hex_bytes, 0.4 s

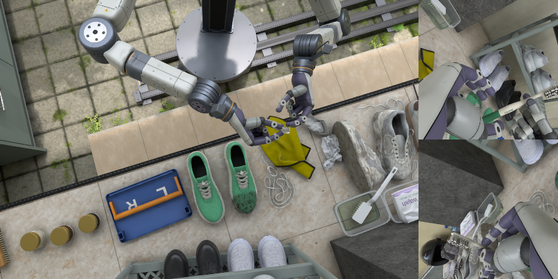R 192 779 129, 100 2 8, 7 42 -90, 0, tips 15 39 124, 16 57 125, 6 44 65, -10 42 58, -22 41 53. L 226 828 179, -73 -6 -68, -64 -32 70, 39, tips 15 -20 124, 23 -74 125, 6 -75 125, -10 -40 66, -21 -39 60. Base. Camera 1066, 0 99 13, 100 0 0

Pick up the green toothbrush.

800800800800800800FEC80184D7F280A7B07E78017FD8028027FA80280B7FA80885C78F86945F7686C9969800800800800800800800800800800800800800800800800800800
